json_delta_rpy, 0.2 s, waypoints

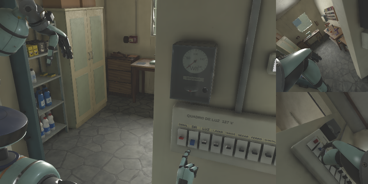R 414 -561 1237, 96 -25 -14, 17 12 98, 0, tips 32 78 95, 29 110 121, 5 41 64, -10 38 59. L 309 -60 1654, 0 0 -100, -100 0 0, 96, tips 15 12 123, 21 -106 124, 4 -106 125, -13 -107 122. Camera -386 -644 1860, 87 34 -36, 37 -93 0

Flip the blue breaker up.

{"right": {"position": {"x": 19.2, "y": -5.2, "z": -4.3}, "rotation": {"roll": 0.4, "pitch": 0.7, "yaw": -0.1}, "thumb": {"thumb_x": 0.2, "thumb_y": 1.0, "thumb_z": 1.2}, "index": {"index_x": -0.2, "index_y": 0.9, "index_z": 0.3}, "middle": {"middle_x": 0.0, "middle_y": 0.0, "middle_z": -0.1}, "ring": {"ring_x": 0.0, "ring_y": 0.0, "ring_z": -0.1}}, "left": {"position": {"x": 0.2, "y": -0.5, "z": -0.2}, "rotation": {"roll": 0.1, "pitch": -0.1, "yaw": 0.0}}}
